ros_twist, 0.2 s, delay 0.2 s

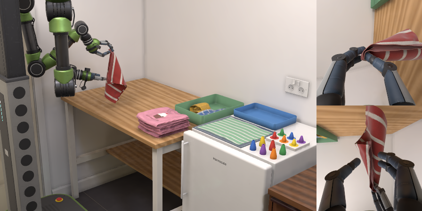R 438 37 231, 93 20 -31, -21 98 0, 40, tips 0 -29 145, 12 28 147, -12 28 147. L 528 72 369, 89 -13 -43, -43 6 -90, 0, tips 0 -6 141, 12 -16 147, -12 -24 145. Base. Camera -856 -2229 956, 57 75 -33, 80 -61 0

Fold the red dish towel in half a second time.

right_twist: {linear: {x: 0.116, y: 0.020, z: -0.035}, angular: {x: 0.00, y: 0.00, z: 0.00}}
right_gripper: {position: 0.040}
right_thumb: {thumb_x: 0.000, thumb_y: 0.000, thumb_z: 0.000}
right_index: {index_x: 0.000, index_y: 0.000, index_z: 0.000}
right_middle: {middle_x: 0.000, middle_y: 0.000, middle_z: 0.000}
left_twist: {linear: {x: 0.000, y: 0.000, z: 0.000}, angular: {x: 0.00, y: 0.00, z: 0.00}}
left_gripper: {position: 0.000}
left_thumb: {thumb_x: 0.000, thumb_y: 0.000, thumb_z: 0.000}
left_index: {index_x: 0.000, index_y: 0.000, index_z: 0.000}
left_middle: {middle_x: 0.000, middle_y: 0.000, middle_z: 0.000}
cmd_vel: {linear: {x: 0.000, y: 0.000}, angular: {z: 0.00}}
